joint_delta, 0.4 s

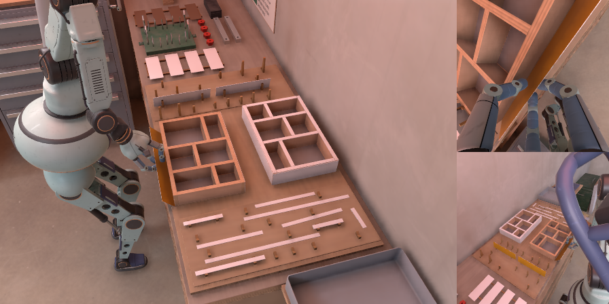R joints 69 24 142 94 36 22, 209 -288 48, 51 -1 -86, -86 1 -51, 17, tips 0 -19 147, 13 8 147, -13 8 146. Torso joints 274. Base. Camera 206 -1271 1079, 17 68 -72, 97 -25 0

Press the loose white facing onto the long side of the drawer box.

R501497501499502501498t500504500i500501500m500500500 B500500500
